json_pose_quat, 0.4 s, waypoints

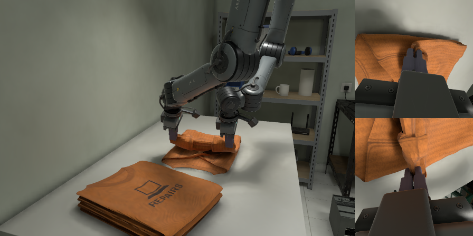R 187 -82 83, 6 -43 -90, 13 -89 44, 7. L 413 -50 84, 20 -41 -89, 13 -89 44, 4. Base. Camera -101 915 459, 44 -86 -26, -89 -46 1
{"right": {"position": [0.187, -0.082, 0.083], "rotation": [0.224, 0.972, 0.071, 0.016], "gripper": 0.007}, "left": {"position": [0.413, -0.050, 0.084], "rotation": [0.218, 0.969, 0.084, 0.085], "gripper": 0.004}, "base": [0.000, 0.000, 0.000]}

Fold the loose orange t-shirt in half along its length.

{"right": {"position": [0.185, -0.054, 0.061], "rotation": [0.278, 0.958, 0.070, 0.021]}, "left": {"position": [0.412, -0.024, 0.062], "rotation": [0.273, 0.954, 0.087, 0.084], "gripper": 0.006}}
